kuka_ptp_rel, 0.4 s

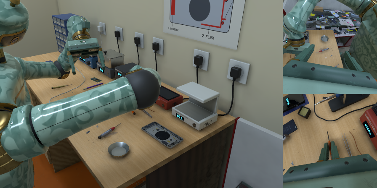R joints 123 13 -114 86 134 -47 163, 579 69 30, 3 54 -84, 100 -4 0, 9. L joints 79 36 -24 123 -103 110 -53, 429 86 231, -13 -80 -59, -98 18 -2, 97. Torso joints 141. Base. Camera 219 -706 529, 42 78 -46, 87 -49 -2

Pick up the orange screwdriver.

R: PTP_REL {A1 0.60, A2 6.64, A3 9.51, A4 2.65, A5 1.92, A6 -12.72, A7 -21.05}
R: GRIP(0.0)
L: PTP_REL {A1 10.21, A2 4.67, A3 -8.78, A4 2.00, A5 -2.77, A6 1.61, A7 -29.95}
L: GRIP(83.0)
